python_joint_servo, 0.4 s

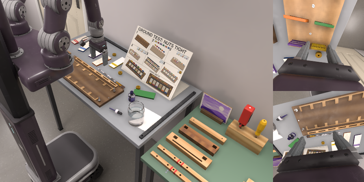R joints -13 20 30 122 0 9 13, 327 -125 1022, 0 0 -100, 0 100 0, 94. L joints 34 57 29 86 -2 8 -31, 365 396 859, -1 0 -100, -1 100 0, 58. Torso joints 858. Base. Camera -353 -1056 1828, 54 50 -68, 70 -72 2
right.servo_j([-0.233, 0.341, 0.522, 2.122, 0.001, 0.157, 0.232])
right.gripper.move(0.094)
left.servo_j([0.592, 0.988, 0.505, 1.502, -0.041, 0.148, -0.545])
left.gripper.move(0.058)
torso.move(0.858)
base.move(0.000, 0.000, 0.000)

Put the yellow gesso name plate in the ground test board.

left.servo_j([0.592, 0.969, 0.502, 1.514, -0.037, 0.160, -0.548])
left.gripper.move(0.037)
